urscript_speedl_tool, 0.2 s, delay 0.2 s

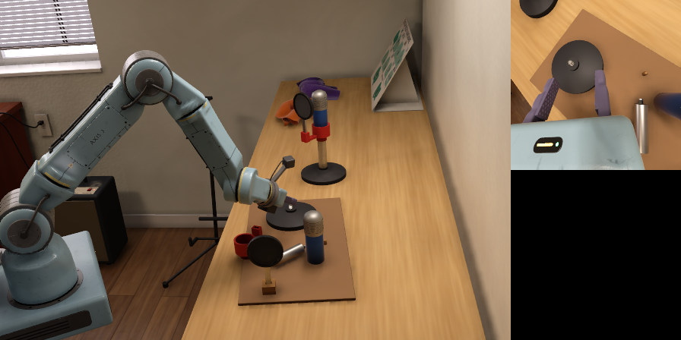R 16 741 1350, 58 58 57, 69 1 -72, 58. Base. Camera 851, -4 43 90, 100 10 0

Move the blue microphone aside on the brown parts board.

speedl(in_tool([-0.040, 0.199, -0.134, -0.46, -0.12, 0.33]), a=5)
rq_move(36)
set_base([0.000, 0.000, 0.00])
